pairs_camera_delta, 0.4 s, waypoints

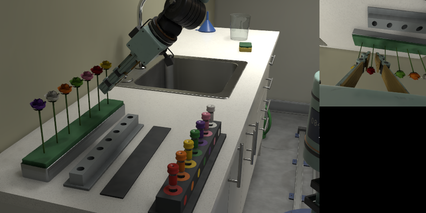R -157 -69 1276, -66 56 49, -34 35 -87, 22. Base. Camera 562, 0 -93 -38

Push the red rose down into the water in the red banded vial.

position x=-26 y=+22 z=+20 | base forward=+0 left=+0 turn_left=+0.0
